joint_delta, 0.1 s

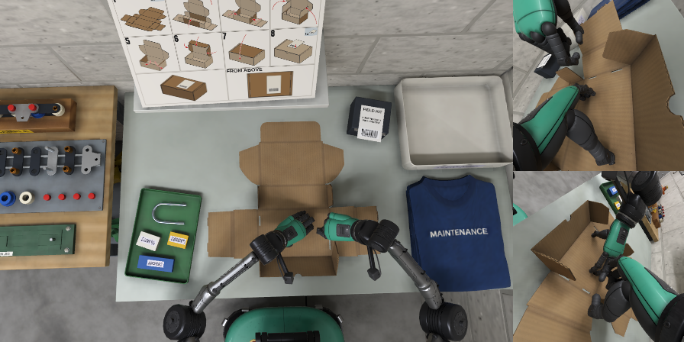R joints 76 39 -44 98 81 -90 -43, 556 -125 90, 20 -16 -97, 6 99 -15, 16, tips 17 24 106, 18 66 107, 6 44 68, -10 42 59, -22 41 54. L joints 64 25 -48 100 60 -77 -7, 541 -4 9, 1 0 -100, -49 87 0, 96, tips 11 20 118, 19 -113 119, 3 -117 117, -12 -117 116, -28 -114 95. Torso joints 155. Base. Camera 510 113 1211, 20 -1 -98, -3 -100 0

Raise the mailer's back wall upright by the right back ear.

R548451491392493488451499t500503500i499501501m500500506r500498506l500500503 L497494488484497497496500t504494502i502502501m501501501r500500500l500500500 T499 B500500500
